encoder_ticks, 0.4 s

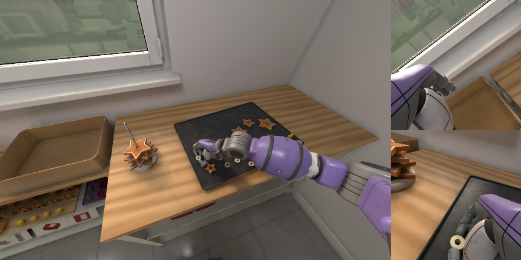R joints 58 48 -67 111 44 -42 50, 437 -58 0, -14 38 -91, 94 34 0, 11, tips 18 28 106, 18 63 108, 6 43 74, -10 40 66. L joints 91 87 -41 105 80 -86 26, 440 447 345, 0 -1 -100, -99 -17 0, 96, tips 15 12 123, 21 -106 124, 4 -106 125, -13 -107 122. Torso joints 479. Base. Camera 141 -10 509, 68 -9 -73, -13 -99 0
2706,2597,1290,3310,2550,1566,2614,11,18,28,106,18,63,108,6,43,74,-10,40,66,3080,3033,1583,3243,2959,1069,2343,96,15,12,123,21,-106,124,4,-106,125,-13,-107,122,479,0,0,2048

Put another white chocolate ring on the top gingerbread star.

2719,2606,1299,3336,2562,1540,2622,7,17,31,106,18,59,106,6,43,72,-10,41,64,3080,3034,1584,3244,2959,1069,2343,96,15,12,123,21,-106,124,4,-106,125,-13,-107,122,478,0,0,2048
